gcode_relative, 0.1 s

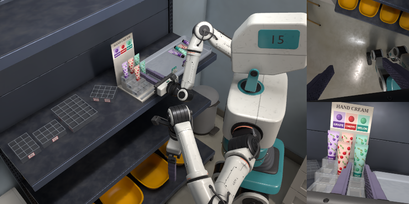R 582 -152 1086, 92 -40 0, -40 -92 -1, 31. L 270 331 1106, 0 0 -100, 0 -100 0, 128. Base. Camera 93 974 2079, 27 -66 -70, -94 -33 -4

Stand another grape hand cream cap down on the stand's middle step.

T1 G91 G1 X-7.9 Y-2.1 Z1.7 A1.0 B2.0 C0.0 S31.4
